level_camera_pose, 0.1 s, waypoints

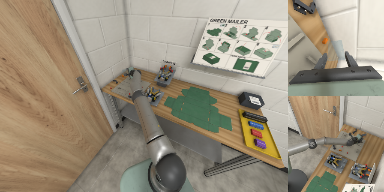R -181 551 959, -54 35 77, -17 -94 31, 58. Base. Head -21 44. Camera 626, 0 69 72, 100 0 0
R455638490446535577483406531058 B500500500 E500500

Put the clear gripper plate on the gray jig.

R453638491448533579474406522048 E501500
